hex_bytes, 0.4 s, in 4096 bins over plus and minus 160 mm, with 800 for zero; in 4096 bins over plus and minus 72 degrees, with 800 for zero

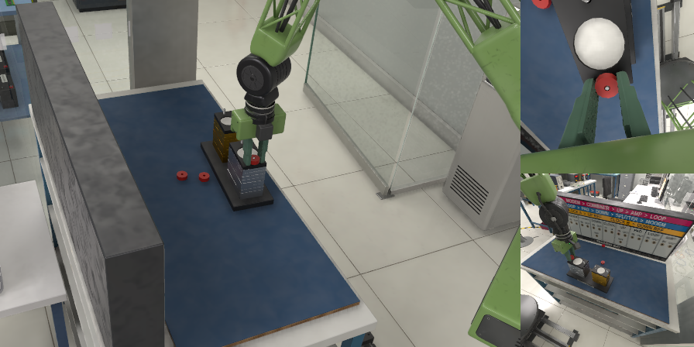R 63 842 1116, 0 100 1, 91 0 40, 24. Base. Camera 973, 6 62 79, 100 -9 0

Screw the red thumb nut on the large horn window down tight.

8018058037FE7FDBCAFF9800800800
